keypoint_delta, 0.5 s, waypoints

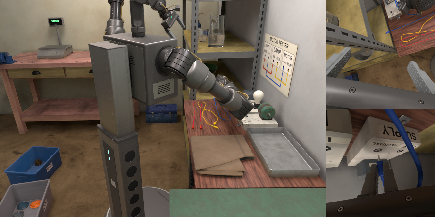R 449 591 1485, 64 58 51, -63 1 78, 11. L 88 202 1535, 57 79 23, -44 53 -72, 110. Base. Camera 672, -1 41 91, 100 3 0

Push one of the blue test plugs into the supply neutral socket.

R500506501492502507505502491 L500500500 B500500500
